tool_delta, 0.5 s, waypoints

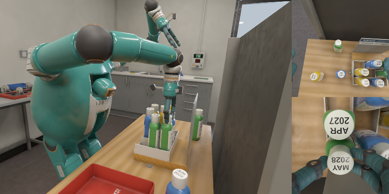R 101 231 625, 0 100 2, 31 -2 95, 27, tips 0 -24 145, 12 21 147, -12 19 146. L 146 -77 899, 55 81 -20, -35 1 -94, 126, tips 0 75 145, 12 -74 147, -12 -74 147. Base. Camera 441, 1 23 97, 100 -5 0

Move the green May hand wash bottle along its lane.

R500500505500500500499t500498500i500500500m500501500 L499500501500500500500 B500500500
